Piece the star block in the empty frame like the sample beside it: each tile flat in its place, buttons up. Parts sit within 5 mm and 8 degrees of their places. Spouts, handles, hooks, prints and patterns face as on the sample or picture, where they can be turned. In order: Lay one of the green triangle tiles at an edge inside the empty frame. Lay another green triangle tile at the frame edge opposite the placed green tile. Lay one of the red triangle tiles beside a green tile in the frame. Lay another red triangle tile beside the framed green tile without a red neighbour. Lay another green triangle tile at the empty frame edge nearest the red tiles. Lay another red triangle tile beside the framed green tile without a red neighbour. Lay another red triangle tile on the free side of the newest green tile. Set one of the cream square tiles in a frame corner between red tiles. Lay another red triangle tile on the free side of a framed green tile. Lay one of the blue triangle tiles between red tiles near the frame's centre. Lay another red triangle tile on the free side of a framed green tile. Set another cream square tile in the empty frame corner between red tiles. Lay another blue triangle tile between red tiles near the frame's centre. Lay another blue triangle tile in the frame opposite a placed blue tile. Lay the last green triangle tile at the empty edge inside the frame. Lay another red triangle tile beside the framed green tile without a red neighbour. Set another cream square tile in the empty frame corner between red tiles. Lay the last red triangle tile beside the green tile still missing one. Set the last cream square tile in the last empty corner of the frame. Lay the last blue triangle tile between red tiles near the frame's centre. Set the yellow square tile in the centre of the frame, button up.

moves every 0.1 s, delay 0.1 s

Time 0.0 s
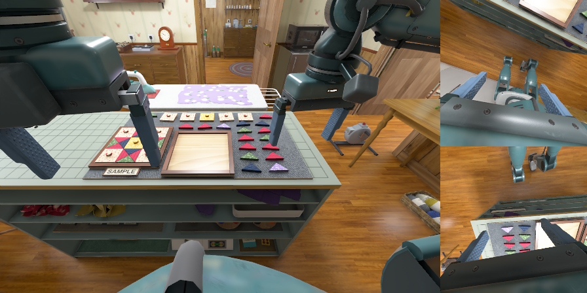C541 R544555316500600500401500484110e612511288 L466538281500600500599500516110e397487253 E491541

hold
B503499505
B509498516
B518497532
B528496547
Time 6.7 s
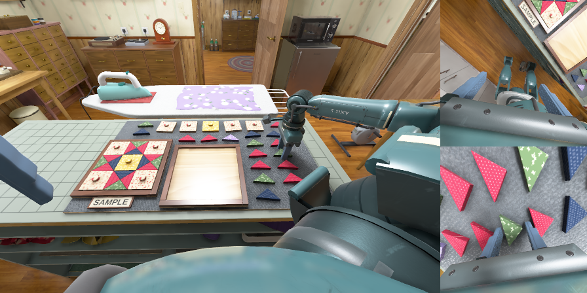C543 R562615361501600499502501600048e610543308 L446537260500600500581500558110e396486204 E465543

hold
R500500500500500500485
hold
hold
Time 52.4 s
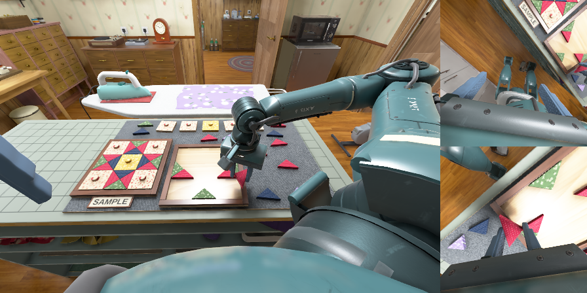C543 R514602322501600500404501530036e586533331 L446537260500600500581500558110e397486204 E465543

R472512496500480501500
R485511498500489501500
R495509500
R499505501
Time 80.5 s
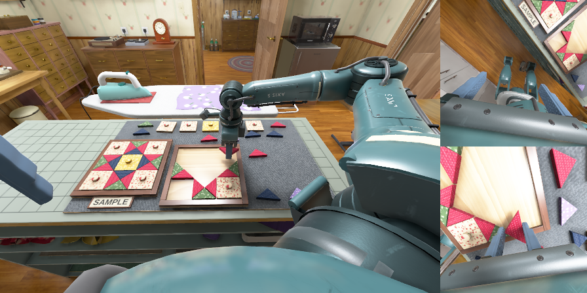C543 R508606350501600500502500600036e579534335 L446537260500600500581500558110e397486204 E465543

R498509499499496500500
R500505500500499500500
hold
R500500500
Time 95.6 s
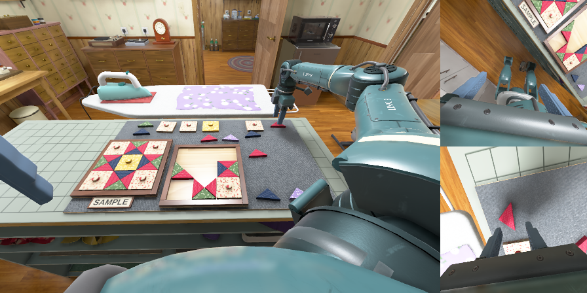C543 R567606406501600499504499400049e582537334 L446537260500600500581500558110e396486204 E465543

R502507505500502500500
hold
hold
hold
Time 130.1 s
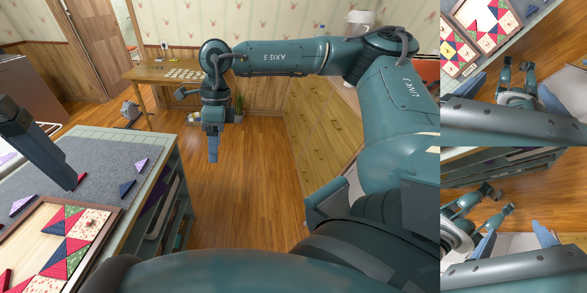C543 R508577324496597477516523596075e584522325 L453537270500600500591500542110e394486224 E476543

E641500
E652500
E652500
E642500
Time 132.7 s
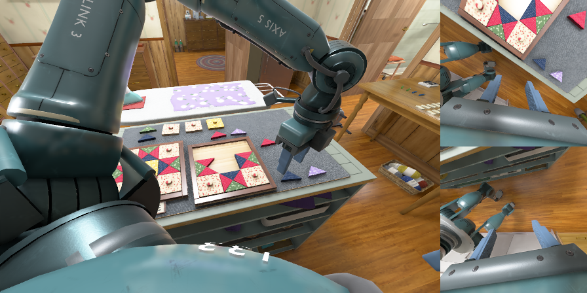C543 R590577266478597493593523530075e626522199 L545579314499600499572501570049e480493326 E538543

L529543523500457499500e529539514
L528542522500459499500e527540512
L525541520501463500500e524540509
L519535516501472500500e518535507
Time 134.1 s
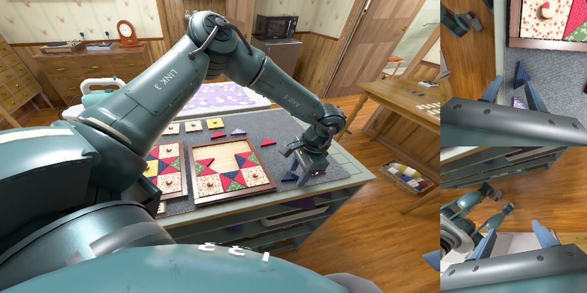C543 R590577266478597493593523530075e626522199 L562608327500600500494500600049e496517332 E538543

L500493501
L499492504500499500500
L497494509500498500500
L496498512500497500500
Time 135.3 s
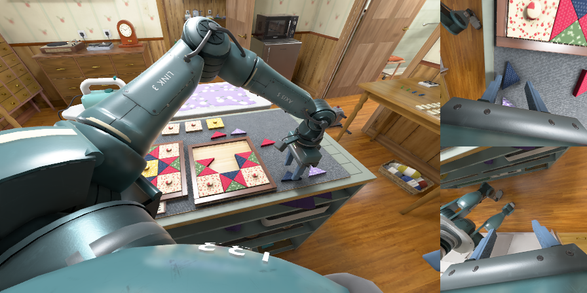C543 R590577266478597493593523530075e626522199 L560608334500600500489500599049e493519334 E538543

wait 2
L500504499
L500508498
L500512498
L500514499
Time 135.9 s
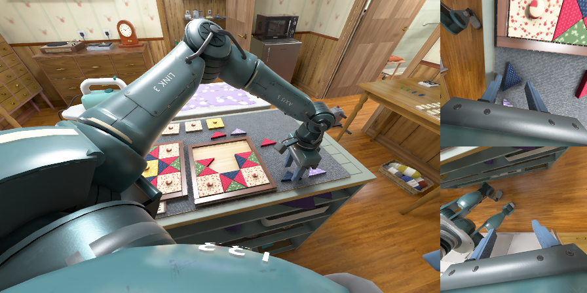C543 R590577266478597493593523530075e626522199 L560611333500600500489500599049e494521334 E538543

L499512500
L500508500
hold
L500501500
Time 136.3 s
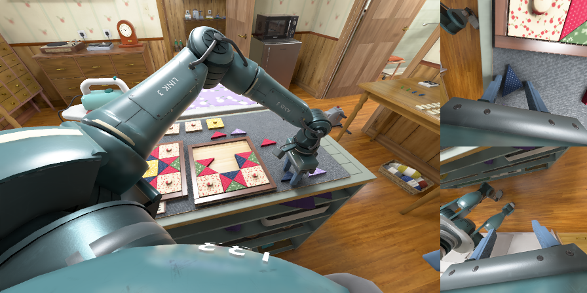C543 R590577266478597493593523530075e626522199 L560615333500600500489500599049e495523334 E538543

hold
L499500500500500500484
hold
L500500500
hold
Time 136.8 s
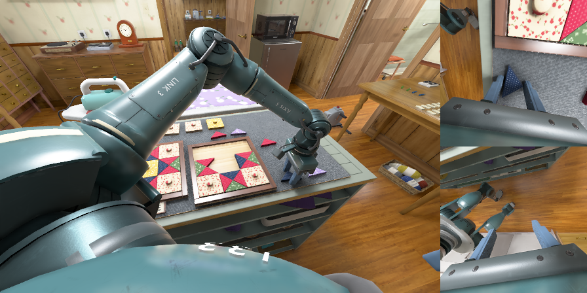C543 R590577266478597493593523530075e626522199 L560615333500600500489500599039e495523334 E538543

hold
hold
hold
hold
L500493500
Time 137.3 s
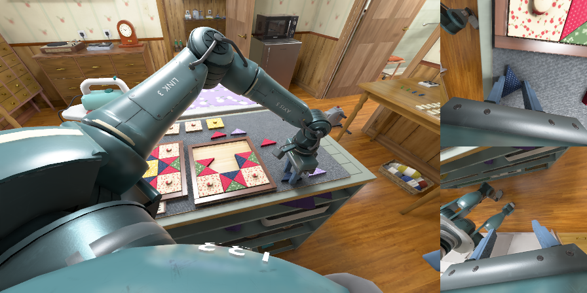C543 R590577266478597493593523530075e626522199 L560615333500600500489500599036e495523334 E538543

L500486500
L499478500500499500500
L496474501500496500500
L488476503500490500500
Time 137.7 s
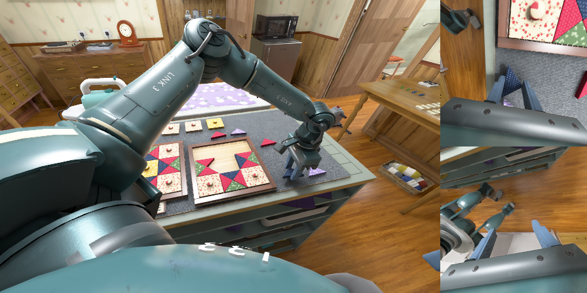C543 R590577266478597493593523530075e626522199 L560608333500600500488500599036e493520334 E538543

L477483504500482500500e475488507
L465491506499472500500e464493511
L456497508499465500500e455499514
L451500509500461500500e450503513
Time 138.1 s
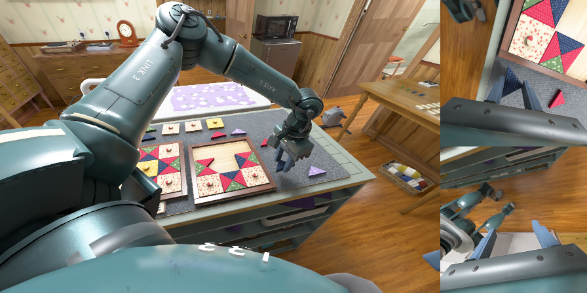C543 R590577266478597493593523530075e626522199 L548601335500600499458501591036e483514337 E538543

L449501509500459500500e447508511
L448501508500458501500e445512508
L448500509500458501500e445511503
L449500509500458501500e444514499
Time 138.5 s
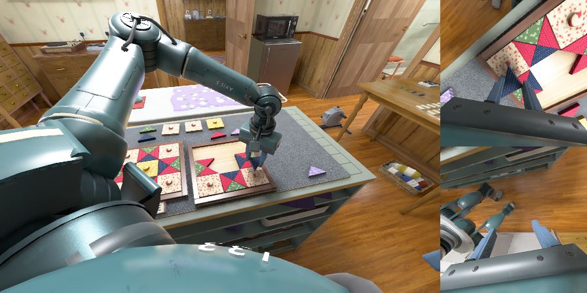C543 R590577266478597493593523530075e626522199 L526602338500600500414500551036e460518341 E538543

L450499509499459500500e445514494
L454498508499462500500e448516491
L459498507500467501500e455514489
L471499504500477501500e471510491
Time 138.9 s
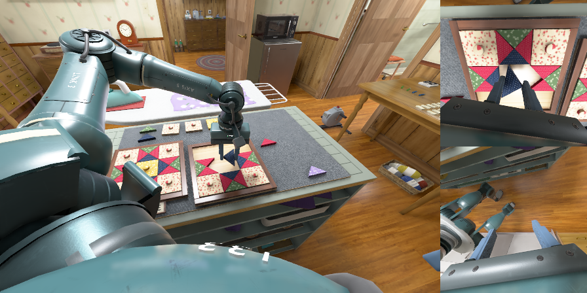C543 R591577266478597493593523530075e626522199 L506601342501600499400501495036e436524339 E538543

L483499503500486501500
L493499501500493501500
L498500501
hold
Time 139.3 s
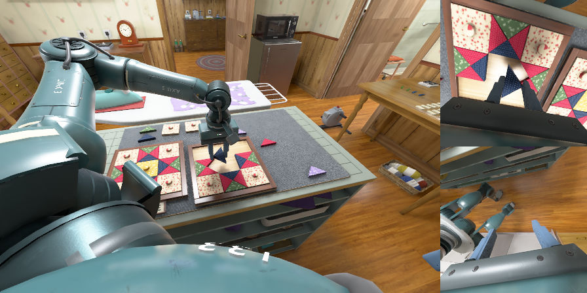C543 R590577266478597493593523530075e626522199 L500601343500600499403500477036e427526336 E538543

hold
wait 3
L500505499
L500511499500501499500
L500519499
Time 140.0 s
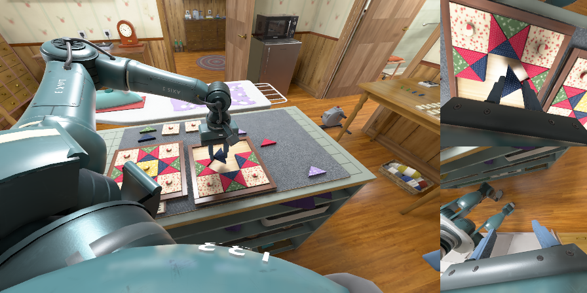C543 R590577266478597493593523530075e626522199 L500602343500600499403499477036e428527336 E538543

L500523500
L500522500e503513503
L500516500
L499510500
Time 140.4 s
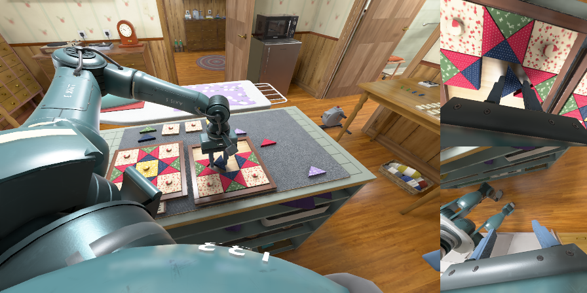C543 R590577266478597493593523530075e626522199 L499612342500600499403500477036e429532337 E538543

L500505500500500500510
L500503500500500500508
hold
hold
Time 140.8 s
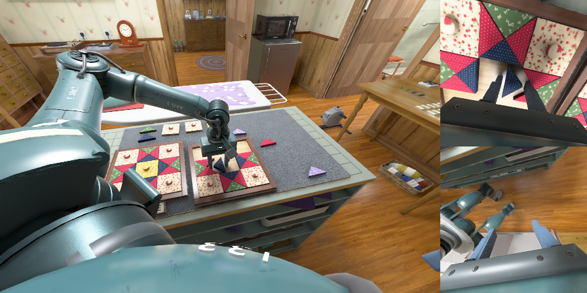C543 R590577266478597493593523530075e626522199 L500613343500600499403500478044e429532338 E538543

hold
hold
L500497500498500508500
L500494500496500515500
L500494499496500515500
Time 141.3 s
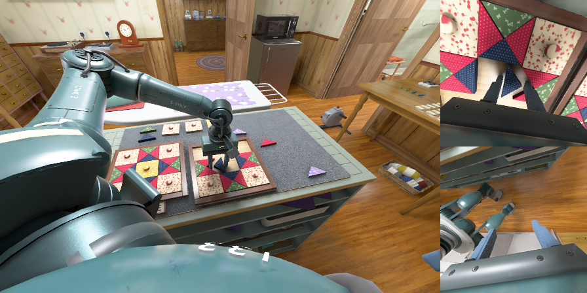C543 R591577266478597493593523530075e626522199 L499612343490599497403489478044e435531340 E538543

L497496498497500512500
L493498498499500507500
L491499498
L490500497
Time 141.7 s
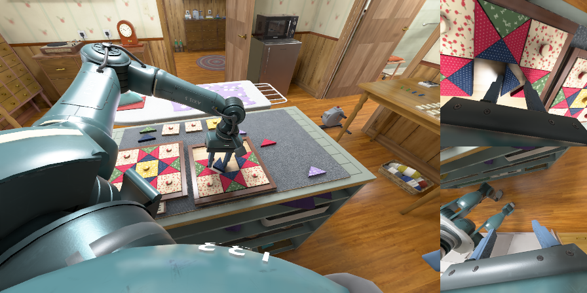C543 R590577266478597493593523530075e626522199 L497611342479598494405478478044e439530341 E538543

L490500497
L491500498
L493500499
L494500499
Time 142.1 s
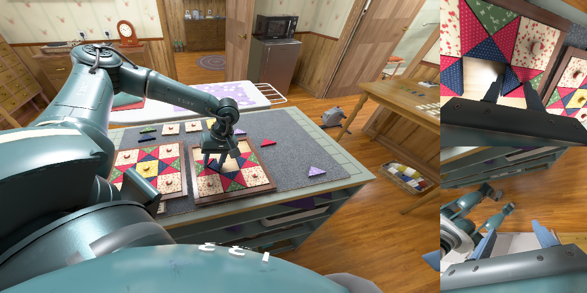C543 R590577266478597493593523530075e626522199 L494611341479598494405478478044e436530340 E538543

L496500499
hold
hold
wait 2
L502496500
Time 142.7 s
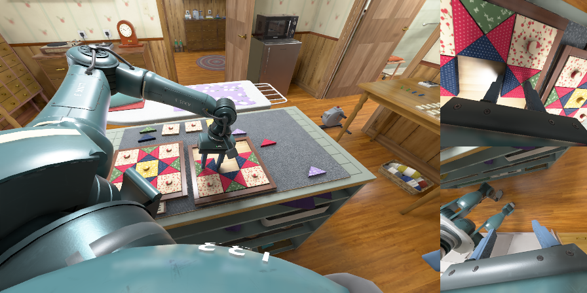C543 R590577266478597493593523530075e626522199 L492611341479598494405478478044e434530339 E538543

L502492501
L499488503500498500500
L493486506501495500505
L481487513502489499500
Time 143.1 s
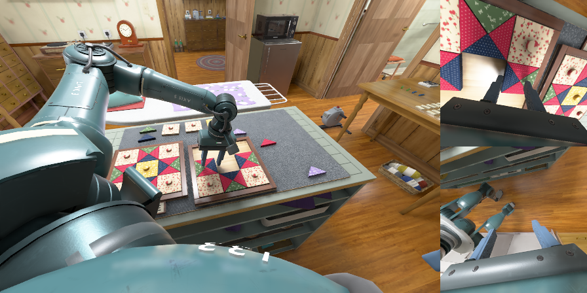C543 R590577266478597493593523530075e626522199 L492607341479598494405478476044e433529339 E538543

L471491521504483499500
L460496530505477498500
L454499536506473498500
L451500538506470498500
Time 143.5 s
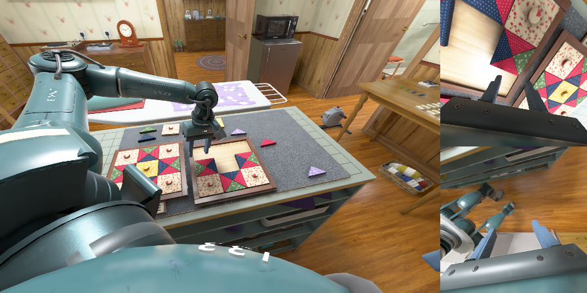C543 R590577266478597493593523530075e626522199 L479604351483598495415483450049e421531333 E538543

L451500539506469497500
L450500539506469497500
L450500539505469497500
L451500539504469497500
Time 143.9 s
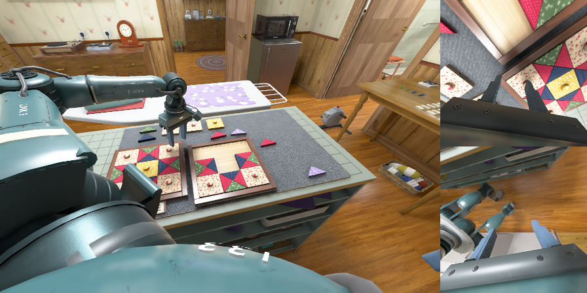C543 R590577266478597493593523530075e626522199 L455604370490599496451492413049e406538322 E538543

L451500540504469497500
L450500539504469498500
L451500539503469497500
L454502538503470497500
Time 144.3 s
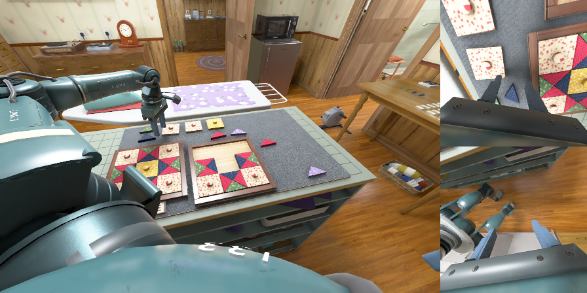C543 R590577266478597493593523530075e626522199 L436604384495600498489497401049e404539320 E538543

L459504534503473497500
L468507526502479498500
L479508519501486499500
L490508511501493500500
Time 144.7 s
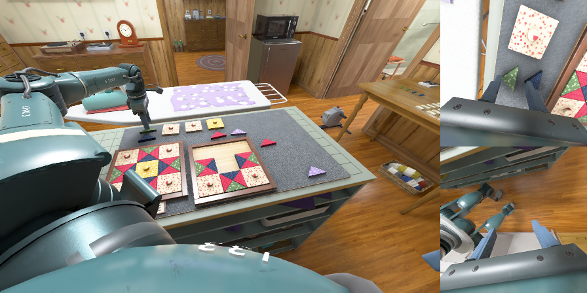C543 R590577266478597493593523530075e626522199 L420606397500600499525499403049e407538324 E538543

L497506504
L500503500500500500500
hold
hold
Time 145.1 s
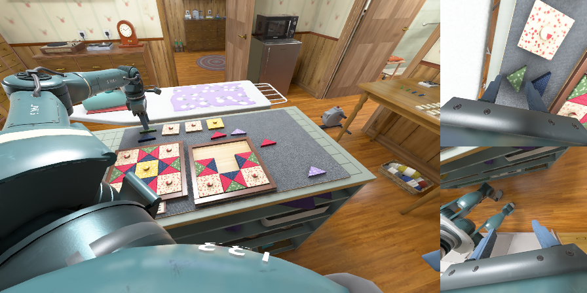C543 R590577266478597493593523530075e626522199 L418608399501600500528499404049e410538326 E538543

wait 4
L501500501
hold
hold
hold
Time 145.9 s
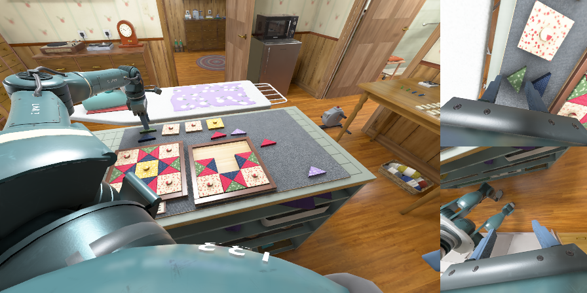C543 R590577266478597493593523530075e626522199 L419608399501600500528499404049e410538326 E538543

L500504499
L500508499
L499512498
L500513499500499500500
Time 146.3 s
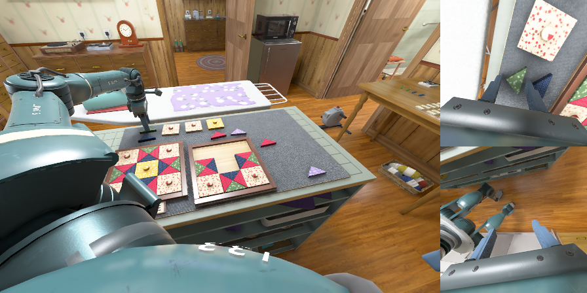C543 R590577266478597493593523530075e626522199 L419611398500600500528499404049e410539326 E538543

L500511499
L500508500
hold
hold
